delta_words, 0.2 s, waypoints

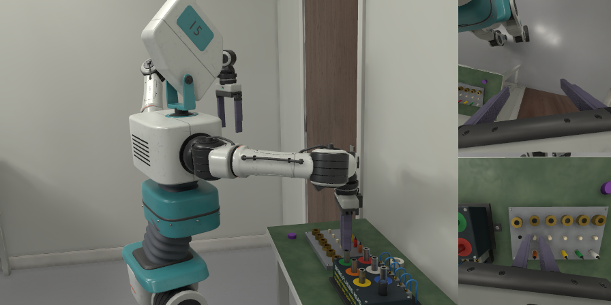R 321 608 1280, 0 100 0, 6 0 100, 20. L -12 309 1732, 0 100 0, -46 0 89, 128. Base. Camera 652, -1 23 97, 100 5 0

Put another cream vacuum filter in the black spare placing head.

R down 12 tipaway 0 open 1 L right 0 B500500500
